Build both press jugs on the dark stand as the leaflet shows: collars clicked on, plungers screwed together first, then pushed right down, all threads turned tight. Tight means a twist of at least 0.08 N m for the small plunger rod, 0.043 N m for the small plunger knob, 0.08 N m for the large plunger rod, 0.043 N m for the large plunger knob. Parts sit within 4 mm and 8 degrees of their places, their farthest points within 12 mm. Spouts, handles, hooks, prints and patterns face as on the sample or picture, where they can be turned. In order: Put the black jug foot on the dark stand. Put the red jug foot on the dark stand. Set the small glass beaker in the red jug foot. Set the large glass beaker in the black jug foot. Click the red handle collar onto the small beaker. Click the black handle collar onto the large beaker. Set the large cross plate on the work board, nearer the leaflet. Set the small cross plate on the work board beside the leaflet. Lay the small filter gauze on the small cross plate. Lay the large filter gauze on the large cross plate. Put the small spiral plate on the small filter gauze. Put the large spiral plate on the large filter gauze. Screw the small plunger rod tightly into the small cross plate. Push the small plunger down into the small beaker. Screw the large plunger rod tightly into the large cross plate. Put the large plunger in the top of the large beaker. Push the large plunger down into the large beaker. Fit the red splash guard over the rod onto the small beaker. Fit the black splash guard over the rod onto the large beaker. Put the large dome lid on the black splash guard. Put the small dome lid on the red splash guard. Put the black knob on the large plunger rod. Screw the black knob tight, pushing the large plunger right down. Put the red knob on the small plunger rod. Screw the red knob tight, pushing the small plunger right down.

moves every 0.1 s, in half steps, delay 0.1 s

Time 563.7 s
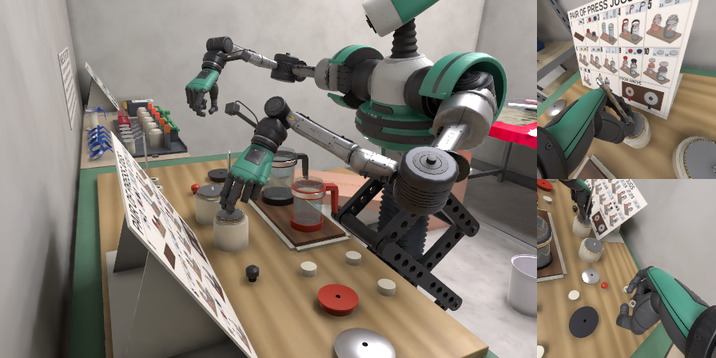C521 R456559533500600499454499411011t517528606i517566608m507543574r490540566l478539560e517533617 L481588440470595511535500594008t515464624i524442625m506441624r490457556l478458551e570562409

L498506491500606497500
L496506493500612497500
L496506495499610498500e542478473
L495506497500604500500
L494506499501602502500
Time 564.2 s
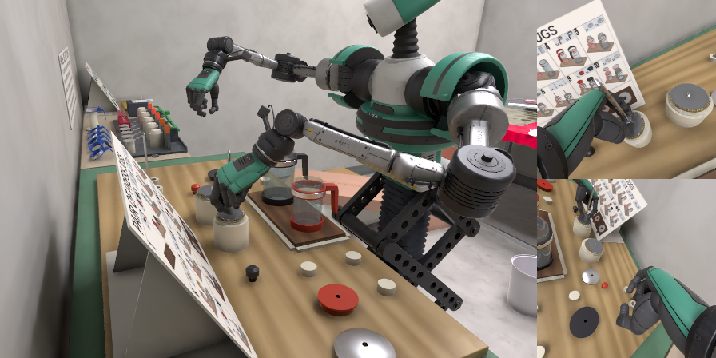C521 R456559532500600499454499411011t517528606i517566608m507543574r490540566l478539560e517533617 L481589439492595529596499527007t515464624i524442625m506441624r490457556l478458551e586558398

L496506501503600500500
L495506504502600499500
L495506504502604499500
L495508504500610500500
L497506505501604502500t501482493
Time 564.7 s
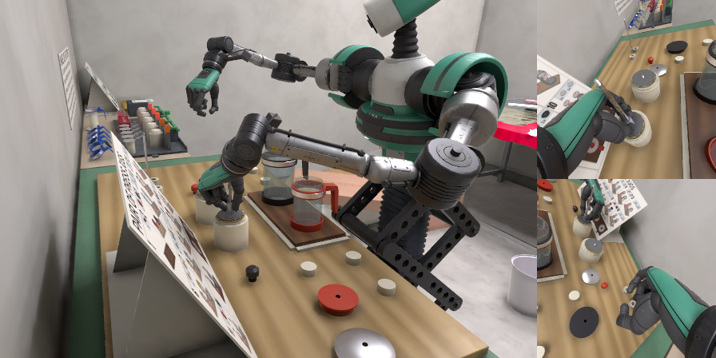C521 R456559532500600499454500411011t517528606i517566608m507543574r490540566l478539560e517533617 L481589439519595524580499440008t515464624i523442625m506441624r490457556l478458551e574556403

L497504505502588499500
L498500504502546499500
L503492503500488500500
L506490498500438500500e574526436
L509492495501406502500e602528420
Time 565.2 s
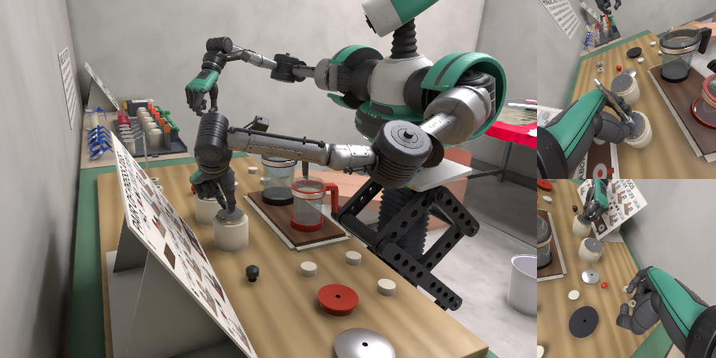C521 R456560533500600499454500411011t517528606i517566608m507543574r490540566l478539560e517533617 L480588439527595516555498416007t515464623i524442625m506441625r490457556l478458551e559552415

L509494498501394502500e609520427
L506494501503392500500
L504496502503396500500t502484494
L504498502501400502500e550518485
L505498503500402500500e522536505
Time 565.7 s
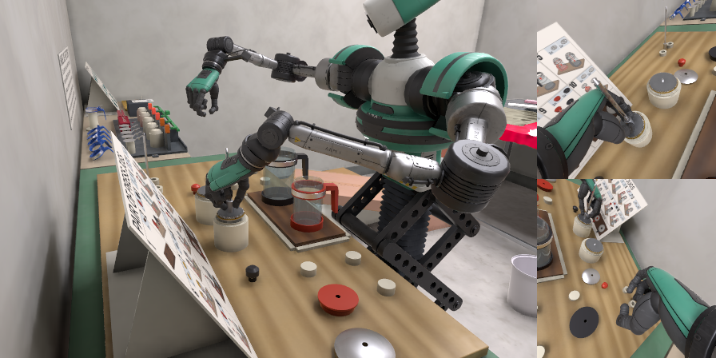C521 R456559532500600499454500411011t517528606i517566608m507543574r490540566l478539560e517533617 L481587439502595530600499495007t515464623i523442625m506441625r490457556l478458551e583555398

L507498502502396499500
L505498503500388500500
L504500505500384500500
L504502507500388500500e422512550
L502504509499404498500e421506553
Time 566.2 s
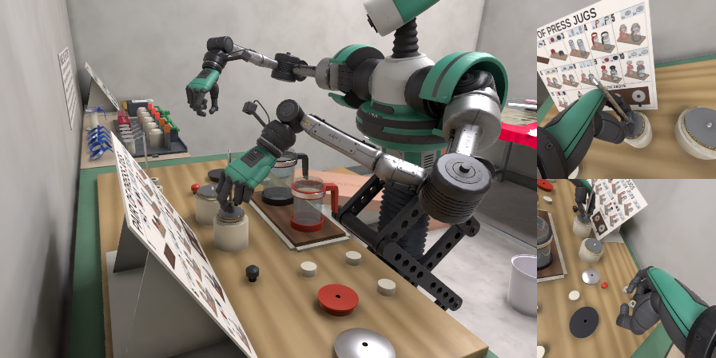C521 R456559532500600499454500411011t517528606i517566608m507543574r490540566l478539560e517533617 L481587439475595520560499580007t515464623i523442625m506441625r490457556l478458551e580563403

L501508504499430498500
L501510502499484498500
L500508497499540498500
L501508492500582497500
L498506491500604497500t503482493i498510496
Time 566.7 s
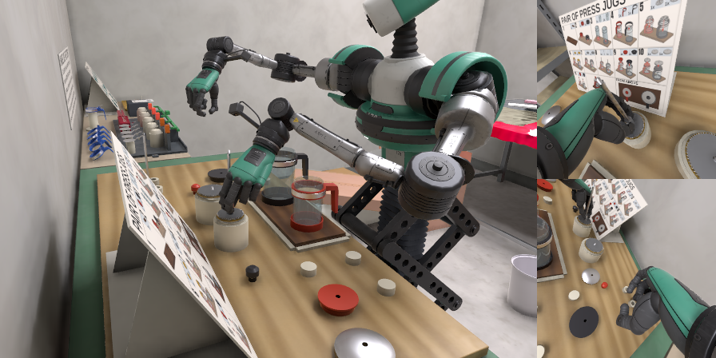C521 R456559533500600499454499411011t517528606i517566608m507543574r490540566l478539560e517533617 L481589440471595514545500589008t515464624i523442625m506441624r490457556l478458551e572564408

L496506493500614497500t502481493
L495506497500614497500
L493506498500608500500t500480493
L494506499501604502500t500480492
L496506501502602499500
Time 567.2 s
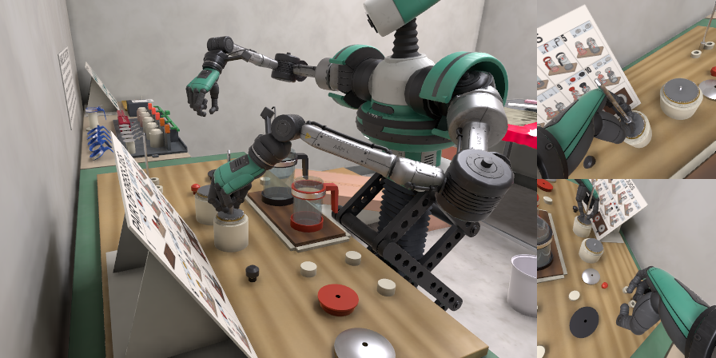C521 R456559532500600499454499411011t517528606i517566608m507543574r490540566l478539560e517533617 L481589439497595530599499512007t517464624i523442625m506442624r490457556l478458551e586560399

L496506501502604499500t499481493
L495506504503608500500
L495508504501612502500
L497508505501604502500t499482493
L497508505502588499500e404450575
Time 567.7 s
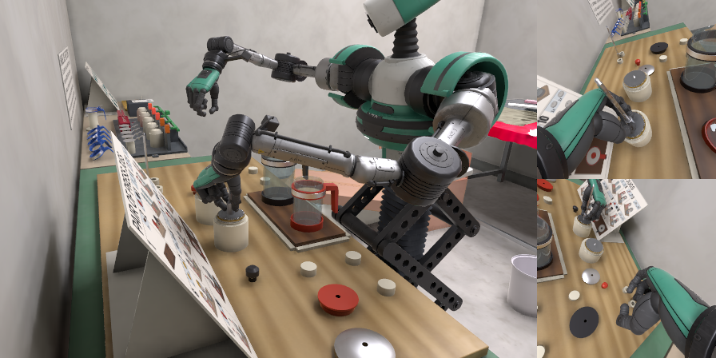C521 R456559532500600499454500411011t517528606i517566608m507543574r490540566l478539560e517533617 L480589439524595518561500420007t518465624i523442625m506442624r490457556l478458551e563555412

L498508504502562499500t497482493m500507497e429454562
L501508502500530500500
hold
Lt495480492m500506498
hold
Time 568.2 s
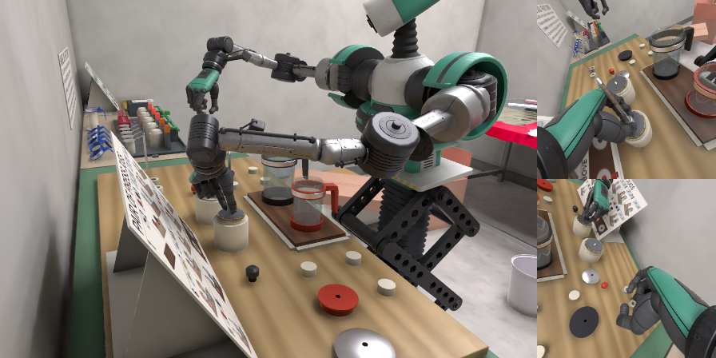C521 R456559533500600499454499411011t517528606i517566608m507543574r490540566l478539560e517533617 L480589439529595511537500407007t519465624i523442625m506443623r490457556l478458551e554549419

L502502499500488497500
L502494499500462497500
L503490497500432500500t494480492
L507492496501406502500t498482493
L509494498501396502500
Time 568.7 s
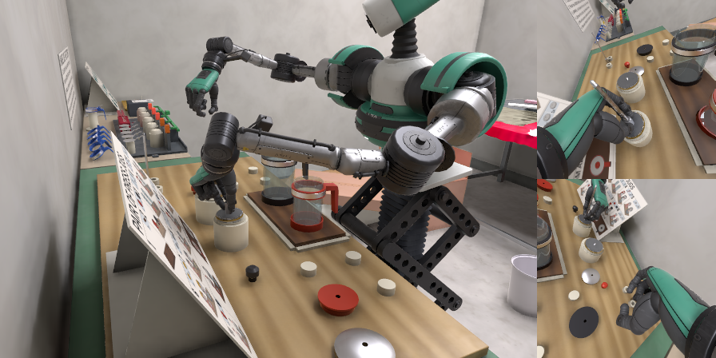C521 R456559532500600499454500411011t517528606i517566608m507543574r490540566l478539560e517533617 L480588438524595520568498426007t512463623i523443625m506440625r490457556l478458551e563553411

L508494501501396502500t504484494i498508497m500510495e597508442
L507496502503398500500t504485495i498507497
L507498502503400500500e553518482
L507500502501402502500t504484495m499509496e527538504
L506504501501412502500
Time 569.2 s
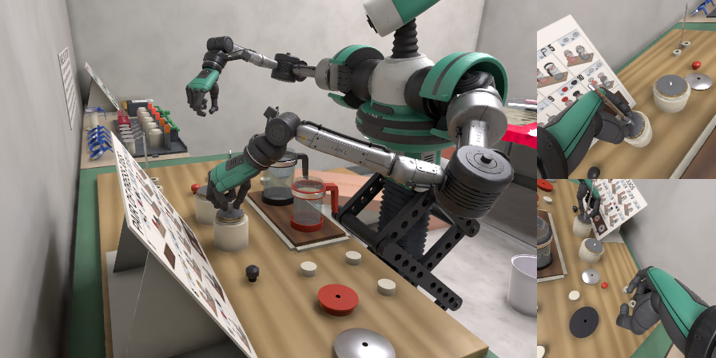C521 R456559532500600499454499411011t517528606i517566608m507543574r490540566l478539560e517533617 L481588439497595531599499511008t512464623i523443624m507440625r490457556l478458551e585558398

L503508500501438502500t504483494m499509496
L500510500502492499500
L497510500500544497500
L494510499499580496500
L493512501499598498500t502481493i499510496m499510496
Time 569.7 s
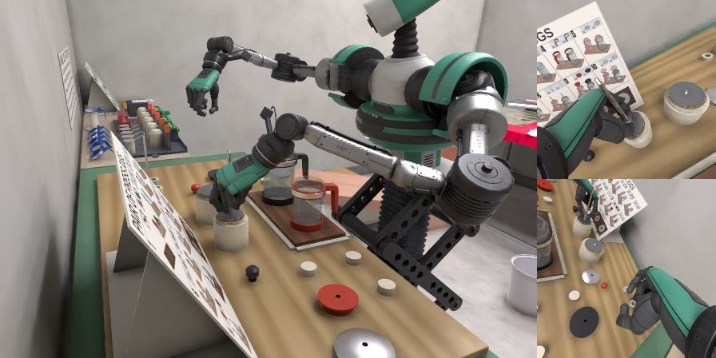C521 R456559532500600499454499411011t517528606i517566608m507543574r490540566l478539560e517533617 L481589439493595530597500523008t515464624i523441625m507441624r490457556l478458551e587562399

L493512501500606500500t501480492
L493512504502608499500t499478491i498511496
L494512505502610499500t497478491
L495512507502610499500t495478491i498511496
L498512507502600499500t493478491m500506498e395452574
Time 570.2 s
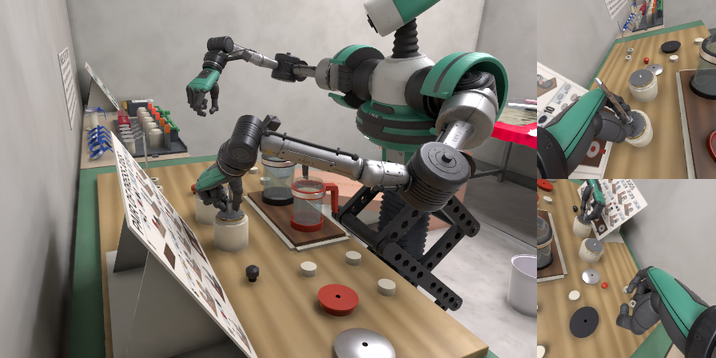C521 R456559532500600499454500411011t517528606i517566608m507543574r490540566l478539560e517533617 L480589438522595521569500427007t521465624i522442624m506444623r490457556l478458551e566557410

L498512507502584499500e408444577
L500512503500554500500e438460560
L501512502499524498500t490479491i499510496m501504499e473486530
Le493500511
Lt489479492i499510497
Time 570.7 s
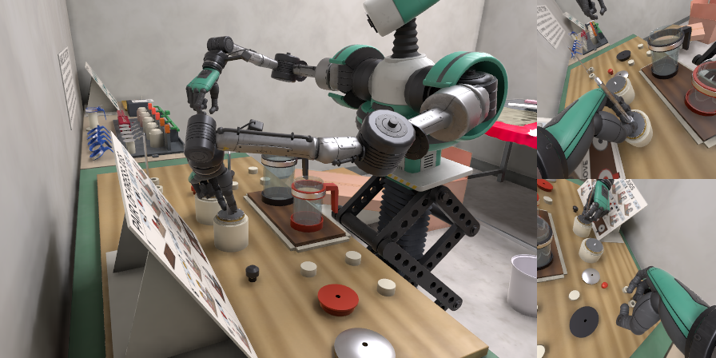C521 R456559533500600499454499411011t517528606i517566608m507543574r490540566l478539560e517533617 L480589439529595510535499406007t522465624i523442624m506444623r490457556l478458551e553548421

Lt488479491
hold
L503506500t487480492i498509497m500503500
L503500500
L501498502502502499500t491482493i498508497
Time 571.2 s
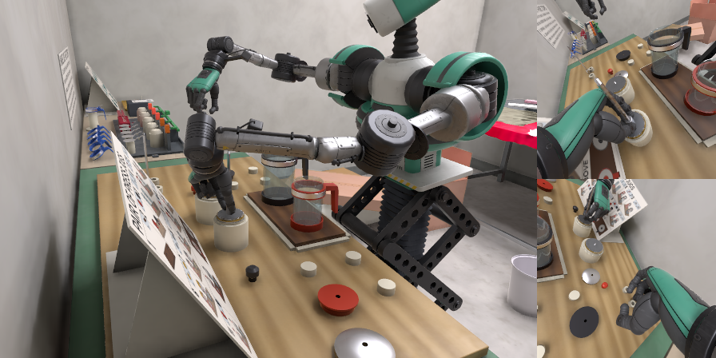C521 R456559533500600499454499411011t517528606i517566608m507543574r490540566l478539560e517533617 L480589438529595510535499406008t515464624i524442625m507441624r490457556l478458551e552548421

Lt498486495i498506498m500508497
Lt503488496i499505498
Lt504489497i499504498m499510496
L503500503t505490497
L503490503t505489497
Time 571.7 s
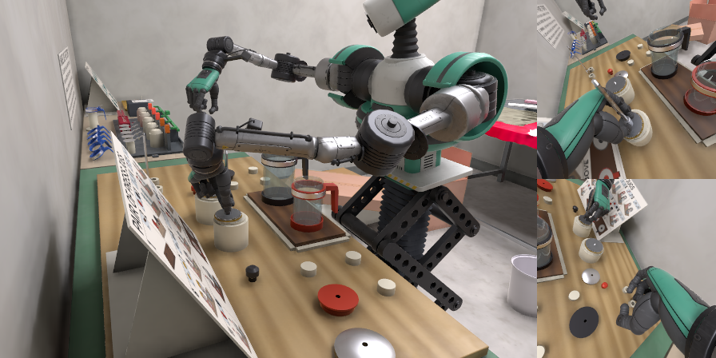C521 R456559532500600499454499411011t517528606i517566608m507543574r490540566l478539560e517533617 L480589438529595510534499406007t509463623i523443624m507439626r490457556l478458551e552548421

L501478502t505488496
L504462502t504486495i499506498m499510495
L508452504
L519436507t504485495m499510496
L536424512500498500500t504483494i499507497m500511495
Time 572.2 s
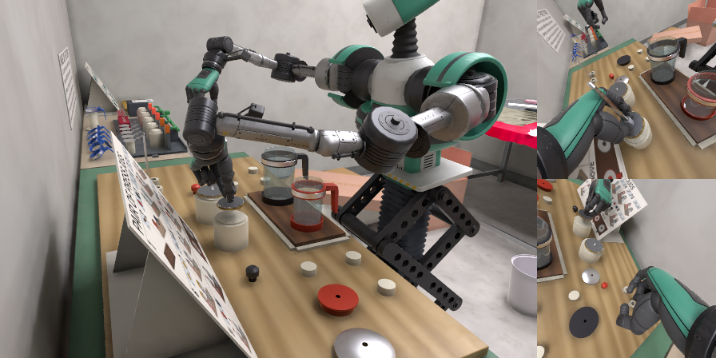C521 R456559532500600499454500411011t517528606i517566608m507543574r490540566l478539560e517533617 L481580439529595510534499406007t512464623i523443625m506440625r490457556l478458551e553546420

L550420516i498508497e543496451
L561424520501498502500
L573444525500496503500m499510496
L585472530
L594494534500498500500
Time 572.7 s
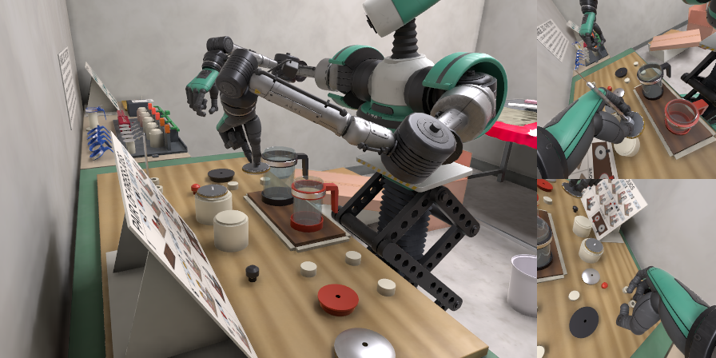C521 R456559532500600499454499411011t517528606i517566608m507543574r490540566l478539560e517533617 L499562445527596510537499407007t513464624i523442625m506440625r490457556l478458551e568548405

L596504534502498499500t504484494i499507497
L589518532502498499500
L577532530502498499500e571520472
L559534524502498499500
L541526515t503482493i498509497m500510495
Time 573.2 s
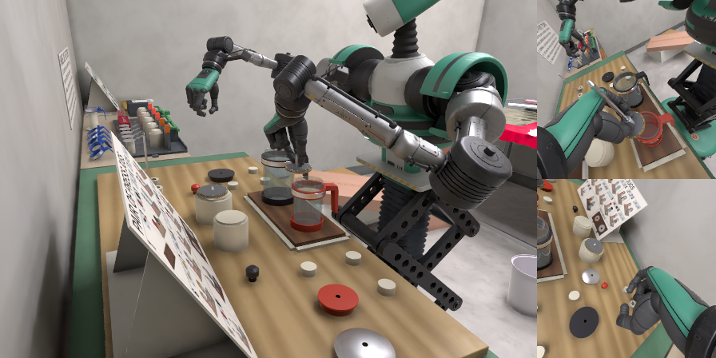C521 R456559532500600499454499411011t517528606i517566608m507543574r490540566l478539560e517533617 L519567453527596510538499408007t514464624i523442625m506440625r490457556l478458551e583554398

L522516508
hold
hold
L500498500
hold
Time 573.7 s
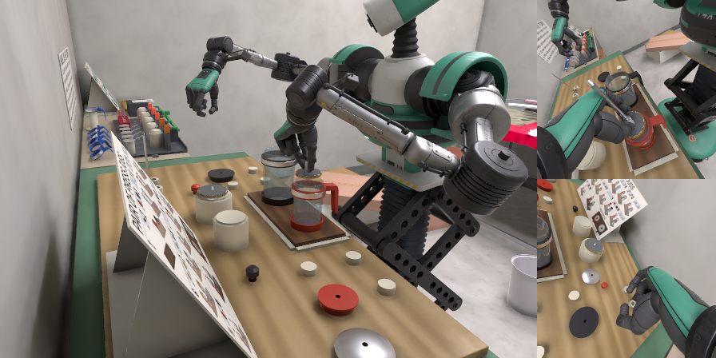C521 R456559532500600499454500411011t517528606i517566608m507543574r490540566l478539560e517533617 L523570454527596511539500408007t515464624i523442625m507440625r490457556l478458551e588555396

L501500502t503483494i499509497
L501510502
L503522500
L503526500t502484494i498508497
L501522502t502485495
L500512500m499509496
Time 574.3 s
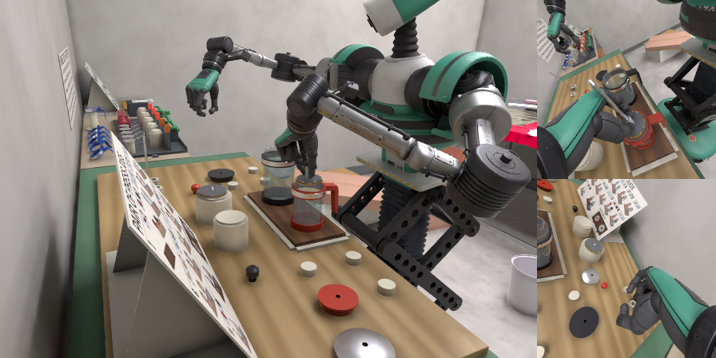C521 R456559532500600499454500411011t517528606i517566608m507543574r490540566l478539560e517533617 L524574455527596511539500408008t515464624i523442625m507441625r490457556l478458551e590557396

Li499507497
hold
hold
L500506500
L500512500
L500514500t502484494i498508498
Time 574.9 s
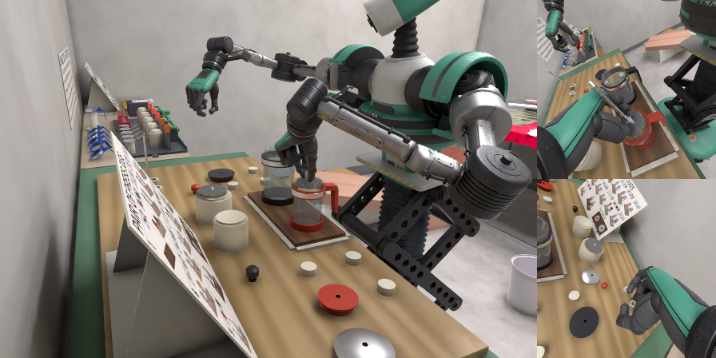C521 R456559532500600499454500411011t517528606i517566608m507543574r490540566l478539560e517533617 L524576454527596511539500408008t515464624i524442625m506441625r490457556l478458551e590557396

L500512500
L500508500
L500504500
Lt502486495
Lt501487496i499508497
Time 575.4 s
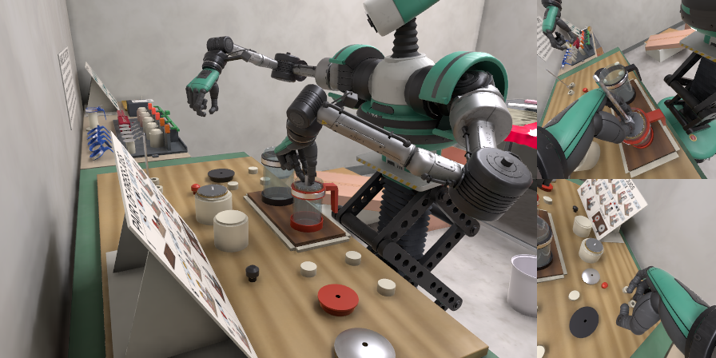C521 R456559532500600499454500411011t517528606i517566608m507543574r490540566l478539560e517533617 L524578454527596511539500408007t516464624i523441625m506441625r490457556l478458551e591558396

Lt501490497i499506498m500506497
Lt500497499i499502499m500502499
Lt500500499i500499500m500499500
Lt500501500i500498500m500498500
Lt500501500i500498500m500498500
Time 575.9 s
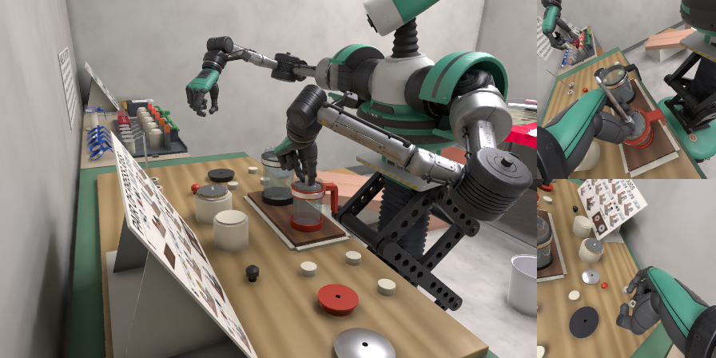C521 R456559532500600499454500411011t517528606i517566608m507543574r490540566l478539560e517533617 L524578454527596511539500408010t515466624i524440625m506440625r490457556l478458551e591558396

Lt500502500i500498500m500498500
Lt500505500i500494500m500495500r500501501l500501501
Lt500509500i500492500m500493500r500501502l500502504
Lr500502506l500501503
Lr500501504l501501506
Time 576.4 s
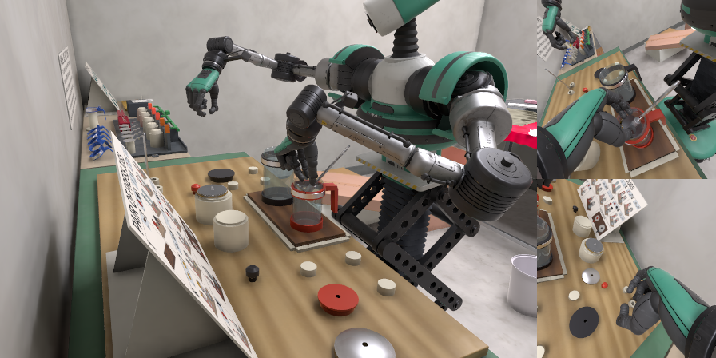C521 R456559532500600499454500411011t517528606i517566608m507543574r490540566l478539560e517533617 L524578454527596511539500408024t515472624i524433625m506433625r490458558l478460553e591558396

hold
Lm500498501r500502503l501501504
Lr500502503l500500502
Lr500501503
Ll500500501
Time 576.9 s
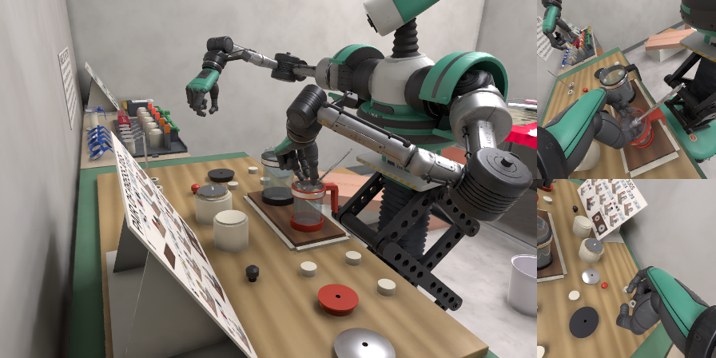C521 R456559532500600499454500411011t517528606i517566608m507543574r490540566l478539560e517533617 L524578454527596511539500408029t515476624i524431625m506431625r490461564l478461559e591558396

Lm500498500r500499501
Lr500499501
Lr500499501
Rt513506503i499509505m499500506r500500502
Rt535523500i500534510m498511531r499500517l501499504
Rt546541489i502557503m497553550r496527548l497508529
Rt535554475i506564485m498597529r491578546l488543544 Lm500499501
Rt508555467i509543479m500597495r493598516l477575525
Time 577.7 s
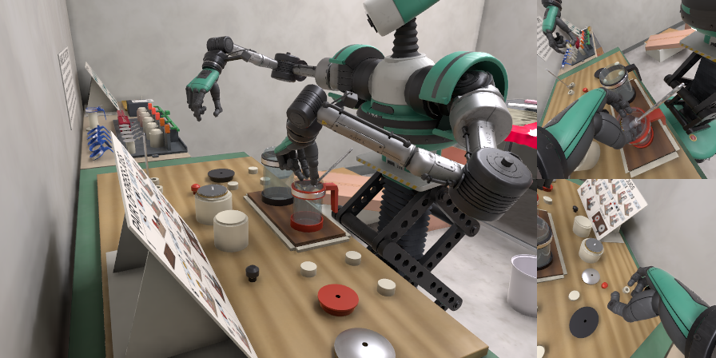C521 R456559532500600499454500411015t551547608i517600618m505555608r489541588l480538568e517533617 L524578454527596511539500408030t515476624i524431625m506431625r490460566l479461560e591558396

Rt490539474i508519485m501559476r496577484l484571499
Rt487519488i505505494l494540485
Rt492505498m500505494r500511489l500514490
R502498499t496501501m500502498r500504496l501506495 L500498500
R509492489498496501500t498501500l501505495 L493488498
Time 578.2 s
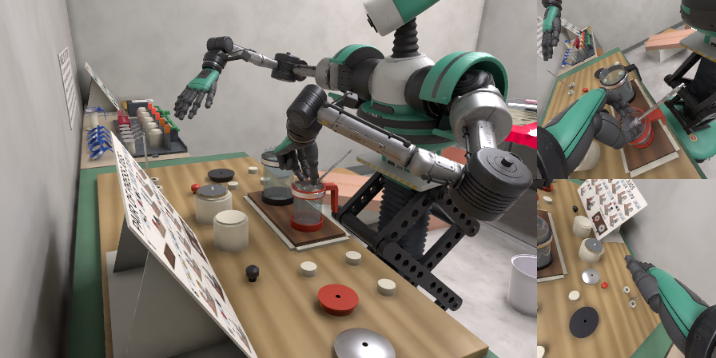C521 R456559532500600499454500411028t558603574i526640601m504652603r482643599l459618590e517533617 L524578454527596511539500408030t515476624i524431625m506431626r490460566l479461560e591558396

R522486476497490503500 L485474494
R538476458493482504500 L468468487
R553466442490476503500 L455470480m500501500
R564462431487470503500t501500500 L448474473500496503500m500501499
R569464424487468503500 L452478462500492503500
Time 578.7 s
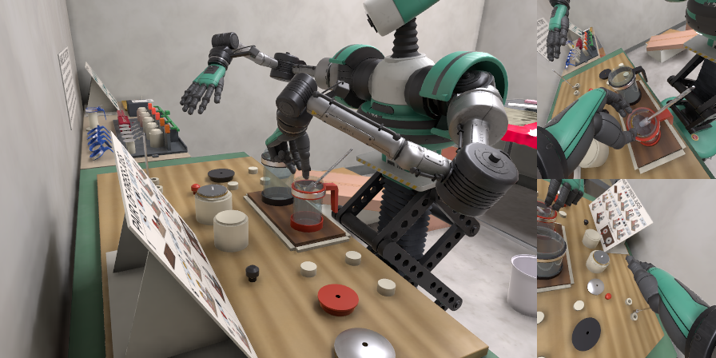C521 R464554524498600495465494406028t556604574i526641600m504653602r482645598l460623585e516533616 L518572452527596511539500408030t515476624i524431625m506430626r490460566l479461560e585556398

R572470421486468502500e481496480 L473480439497478505500
R574478420486468502500e478494474 L496482417493464511500e554480471
R575486419486468502500t498500500 L511484404490456513500e580476465
R577492417484468500500 L515482399490454513500e584476469
R575500419486468499500t499500500 L513484400489454512500e579476476
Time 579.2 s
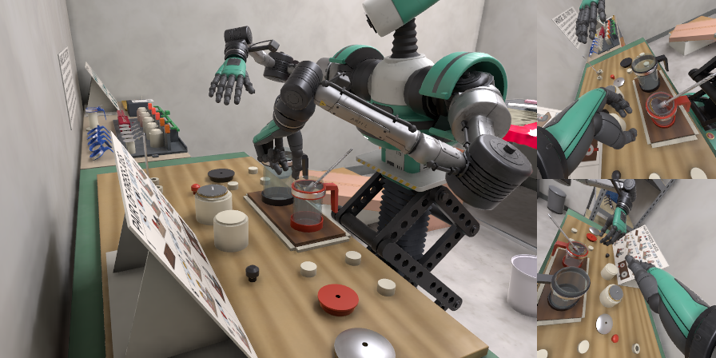C521 R483548502499598482494482402029t558603574i527641600m504653602r482645598l460623585e510532609 L511567434518598513560500420030t515476624i524431625m506431625r490460566l479461560e591552394

R573502418486468499500 L510482403489454512500
R573500418485468497500 L509482404488454510500
R574502417486468496500t498501500 L510484406487456506500
R574504417486468496500t499501500e469516429 L509484414487460506500
R573510418485468494500t501500500e474518428 L507488427490466506500
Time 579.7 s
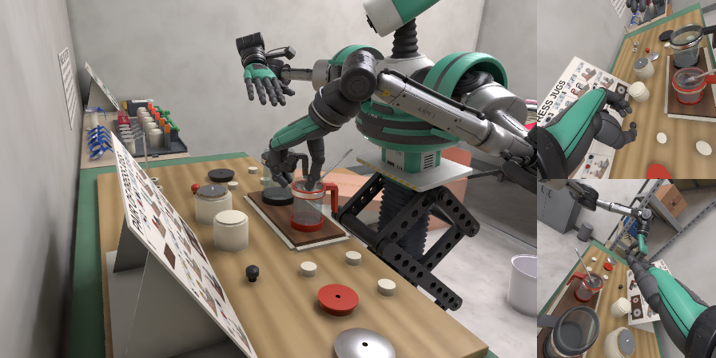C521 R503548480508595471523470407029t556603574i527641600m504653602r482645598l460623585e501535594 L514563408504600507587500451030t515476624i524431625m506431625r490460566l479461560e609546390

R571516420485468494500e477526423 L506492448493474504500
R570522421486468493500t500500501e482534416 L503494466496484501500
R566524424488470495500t499500500e489536415 L502496483496492501500
R560524432488474495500e496534423 L501498494
R547520450491480495500t499500500 L501500502500500500500
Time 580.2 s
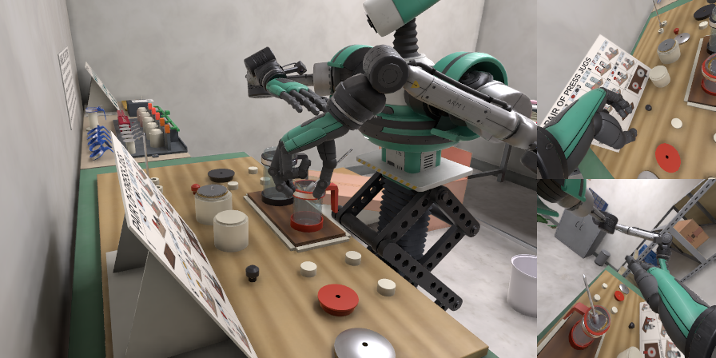C521 R524553456523590464549457424029t557603574i527641600m504653602r482645598l460623585e496544568 L515561394500600500596500471030t515476624i524431625m506431625r490460566l479461560e615542390

R530512467495486497500
R514504486
R505500496
Rt501500500
Rt501500500
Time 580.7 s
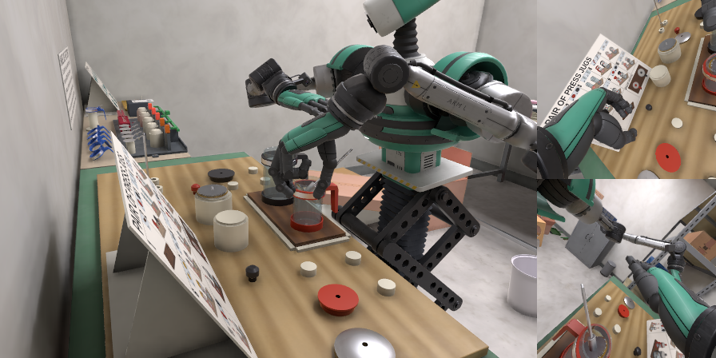C521 R530555450528589463554454430028t555604574i527641600m504653602r482645598l460623585e496547563 L515561395500600501596500471030t515476624i524431625m506431625r490460566l479461560e615543390

R501502502t500501500
R502512509
R507524518t501500500
R509532526t501500500
R512536529i500503496
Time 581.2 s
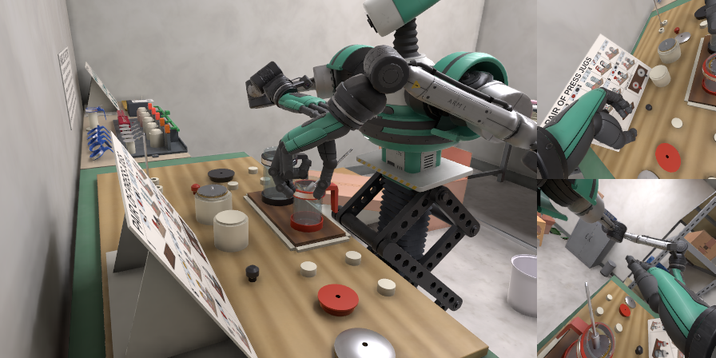C521 R531558452528589463554454430028t556604574i527641600m504653602r482645598l460623585e496548565 L515561394500600501596500471030t515476624i524431625m506431625r490460566l479461560e615543390

R508536522
R505532512t498500500
R501528502
R500524497e502506499
R499524493e502506496
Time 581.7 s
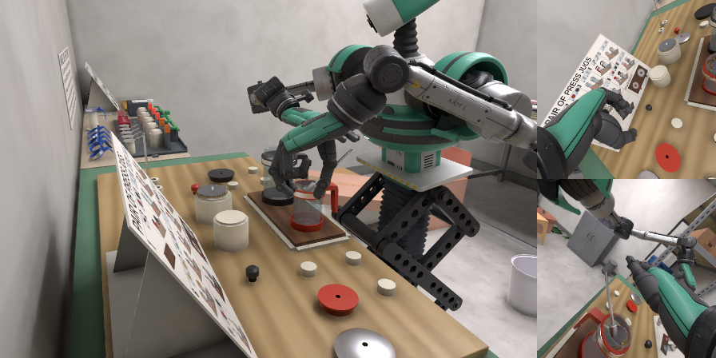C521 R532567456528589463554454430028t555604574i526641600m504653602r482645598l460623585e498553570 L515561395500600501596500471030t515476624i524431625m506431625r490460566l479461560e615543390

R495526491e502510493
R495526488e504512492
R495526488t500501500e504512492
R495526488e504512492
R497528490e504514492
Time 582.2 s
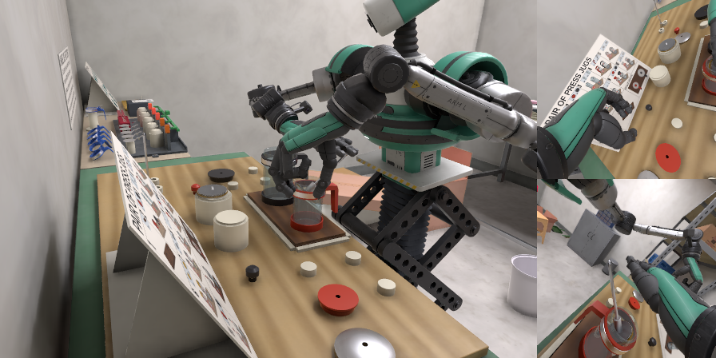C521 R531573453528589463554453430028t555604574i526641600m504653602r482645598l460623585e498555568 L515561395500600501596500471030t515476624i524431625m506431625r490460566l479461560e615542390

R497526490e504514492
R497524490t501499500e504512492
R497522490e502510493
R496520493t500499500
R499512496
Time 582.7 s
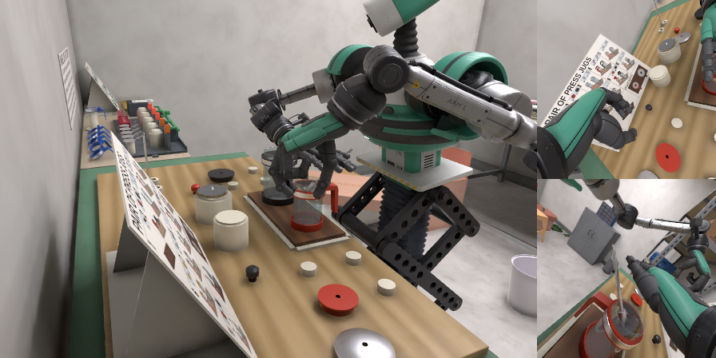C521 R530580451528589463554454430028t556604574i526641600m504653602r482645598l460623585e499559566 L515561395500600501596500471030t515476624i524431625m506431625r490460566l479461560e615543390

hold
Rt499501500
hold
R498498501
R498490501t501500500
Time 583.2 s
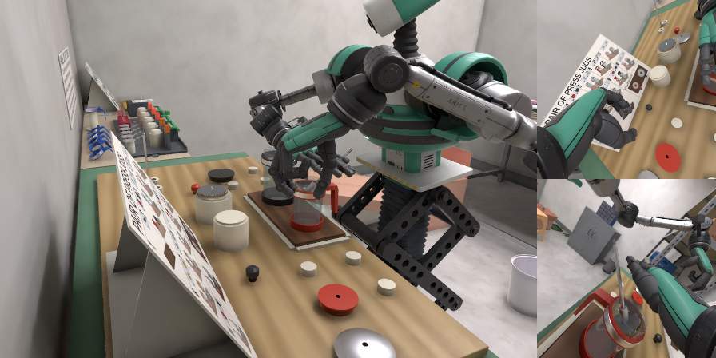C521 R530582450528589463554454430028t555604574i526641600m504653602r482645598l460623585e499560566 L515561395500600501596500471030t515476624i524431625m506431625r490460566l479461560e615543390

R500478500t501500500
R500464500
R500456500
R500462500t501500500
R503472500
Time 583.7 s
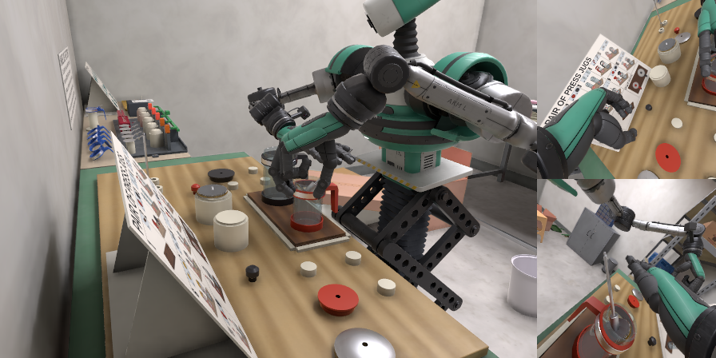C521 R530574450528589463554454430028t556604574i526641600m504653602r482645598l460623585e498557565 L515561395500600501596500471030t515476624i524431625m506431625r490460566l479461560e615543390

R501484502
R500494500t499500500
hold
hold
R501484502
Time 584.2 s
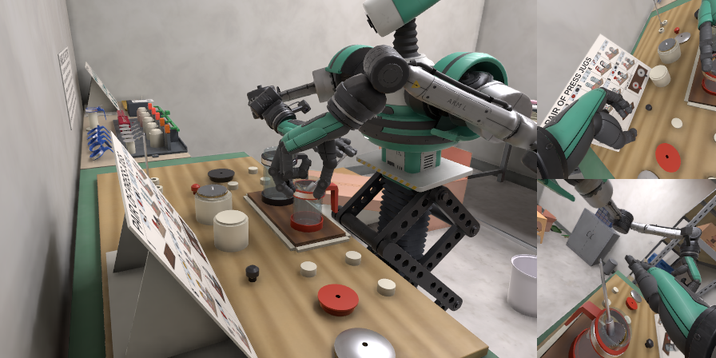C521 R530572450528589463554454430029t557603574i526641600m504653602r482645598l460623585e498555565 L515561395500600501596500471030t515476624i524431625m506431625r490460566l479461560e615543390

R503470503504502499500t498501500e493474498
R513464510519508497500t500500501e487450497
R525466518535516495500t501500500e486432496
R535466523545524488500t500500501e489422491
R536466525550528485500t501500500
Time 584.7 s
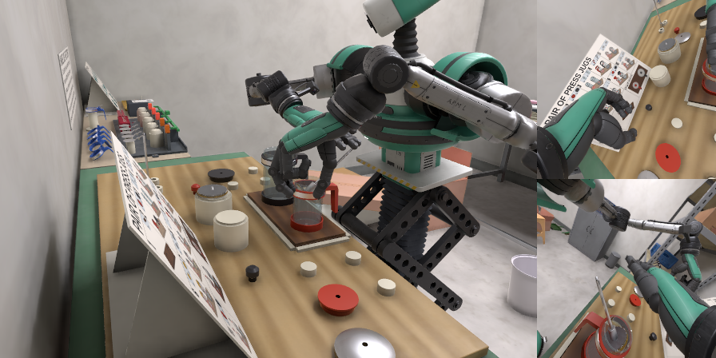C521 R533564453529593477546465418029t557604574i526641600m504653602r482645598l460623585e496546564 L515561395500600501596500471030t515476624i524431625m506431625r490460566l479461560e615543390

R533468524546528483500
R528472521538526484500t499500500
R521480516530520486500t497501500
R515486511519514489500
R508492506509508495500t499501500
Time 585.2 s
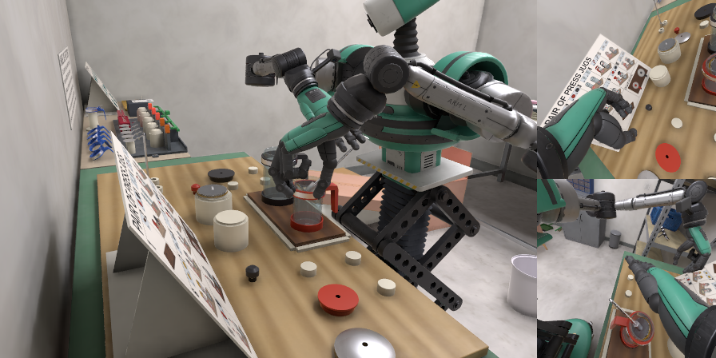C521 R541558459540592502523492403028t555604574i526641600m504653602r482645598l460623585e495531562 L515561395500600501596500471030t515476624i524431625m506431625r490460566l479461560e615542390

hold
hold
Rt498501500
Rt499500500i500499500
Rt508493504i498495504m500493507r500498501
Rt523468520i494485513m499455524r501479515l500492507
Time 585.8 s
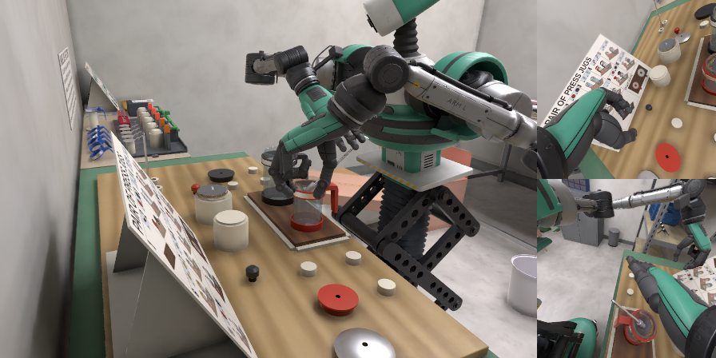C521 R542557460541591503520494402027t555604575i526640602m504653602r482645598l460623585e495529562 L515561395500600501596500471030t515476624i524431625m506431625r490460566l479461560e615542390

Rt516438538i491475517m500409509r504428519l506459519
Rt482414545i492473515m502404470r507403485l515425501
Rt446416532m503439449r506424455l517430472
Rt446441512m502480462r504467451l506458461
Rt468469499l505489472
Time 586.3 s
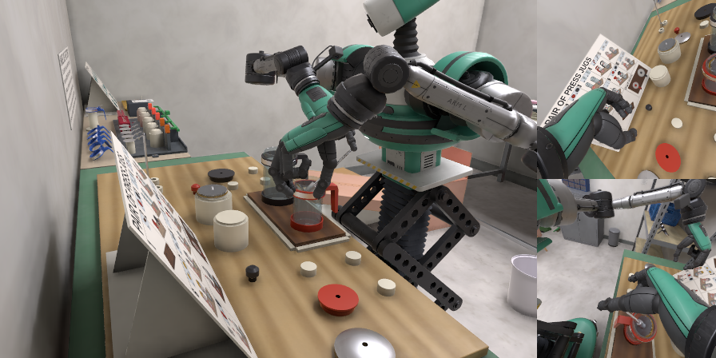C521 R542557460541591503521494402051t539508626i516603625m506545582r489542581l473542579e495529562 L515561395500600501596500471030t515476624i524431625m506431625r490460566l479461560e615542390

Rt490487497r500499492l504499491
Rt494496499m500500499l502500495
Rr500500499l502501497
Rt496500500
R501502502t498503501i499497500
